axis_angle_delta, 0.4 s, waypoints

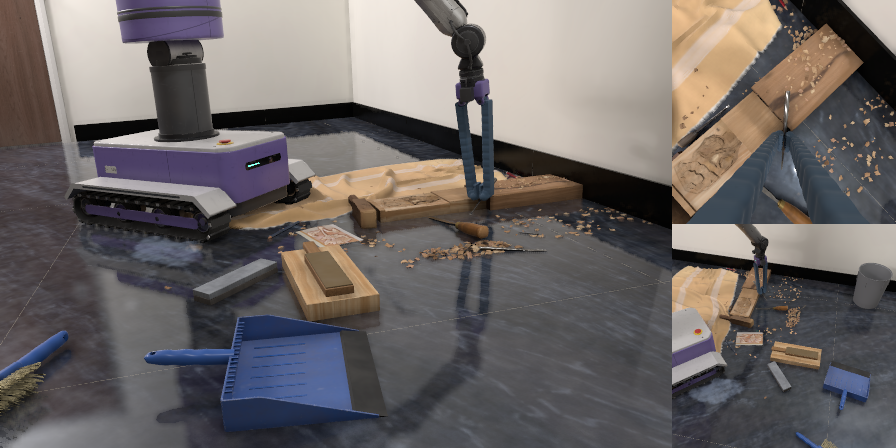R 835 280 62, 6 8 -99, 99 -8 6, 1. Camera 1318 -1278 472, -51 81 -29, 86 51 -6

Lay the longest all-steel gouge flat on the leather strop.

position: -1.0 0.0 0.2; rotation: 0.00 0.02 -1.00 6.1; gripper: 0.7
